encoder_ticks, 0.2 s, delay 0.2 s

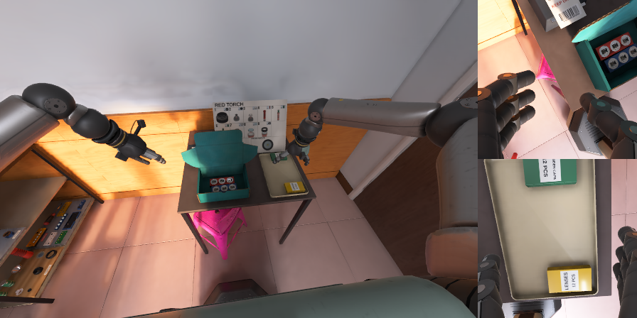R joints 101 46 -118 88 -61 0 -136, 627 -321 919, 21 0 -98, -2 -100 -1, 126, tips 0 -76 145, 23 74 147, 0 74 147, -23 74 147. L joints 80 58 -67 101 -81 -2 -168, 594 264 1036, 29 -28 -91, -51 -85 10, 50, tips 0 35 145, 23 -33 147, 0 -33 147, -23 -33 147. Torso joints 760. Base. Camera 134 -10 1486, 68 -8 -73, -12 -99 0
3202,2567,706,3052,1351,2050,503,126,0,-76,145,23,74,147,0,74,147,-23,74,147,2957,2705,1285,3201,1128,2027,139,50,0,35,145,23,-33,147,0,-33,147,-23,-33,147,760,0,0,2048

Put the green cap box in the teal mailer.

3108,2396,693,2715,1415,2148,402,126,0,-75,145,23,73,147,0,74,147,-23,73,147,2957,2706,1285,3203,1128,2028,140,50,0,35,145,23,-33,147,0,-33,147,-23,-33,147,760,0,0,2048
